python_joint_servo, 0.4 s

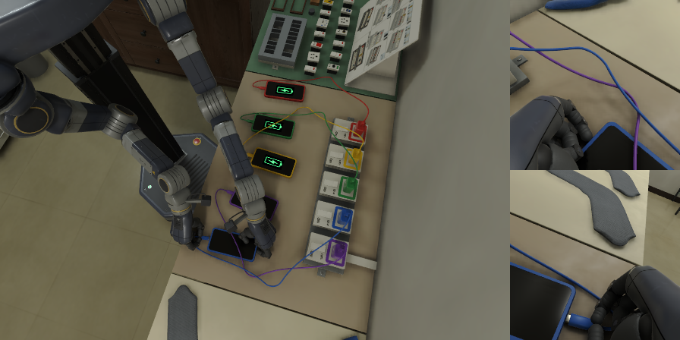R joints 86 -27 -86 95 -56 -63 77, 469 -161 -3, 30 13 -94, 40 -92 0, 0, tips 16 40 106, 19 53 109, 7 45 62, -10 43 56, -22 42 51. L joints -17 42 -13 47 15 -53 36, 613 -76 2, -14 -43 -89, -99 -2 16, 20, tips 18 -22 105, 17 -72 107, 6 -44 74, -10 -40 66, -21 -39 59. Torso joints 580. Base. Camera 708 -115 920, -26 25 -93, 75 66 -4
right.servo_j([1.499, -0.477, -1.505, 1.665, -0.980, -1.101, 1.351])
right.gripper.move(0.000)
right.move_thumb(0.016, 0.040, 0.106)
right.move_index(0.019, 0.053, 0.109)
right.move_middle(0.007, 0.045, 0.062)
right.move_ring(-0.010, 0.043, 0.056)
right.move_little(-0.022, 0.042, 0.051)
left.servo_j([-0.290, 0.738, -0.232, 0.828, 0.262, -0.934, 0.626])
left.gripper.move(0.020)
left.move_thumb(0.018, -0.022, 0.105)
left.move_index(0.017, -0.072, 0.107)
left.move_middle(0.006, -0.044, 0.074)
left.move_ring(-0.010, -0.040, 0.066)
left.move_little(-0.021, -0.039, 0.059)
torso.move(0.580)
base.move(0.000, 0.000, 0.000)

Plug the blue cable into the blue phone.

right.servo_j([1.500, -0.483, -1.515, 1.661, -0.987, -1.101, 1.356])
right.move_thumb(0.021, 0.063, 0.088)
right.move_index(0.025, 0.030, 0.089)
right.move_ring(-0.010, 0.044, 0.056)
right.move_little(-0.021, 0.042, 0.051)
left.servo_j([-0.298, 0.724, -0.237, 0.807, 0.257, -0.911, 0.628])
left.gripper.move(0.026)
left.move_thumb(0.017, -0.016, 0.107)
left.move_index(0.017, -0.070, 0.107)
left.move_ring(-0.010, -0.040, 0.065)
left.move_little(-0.021, -0.038, 0.059)
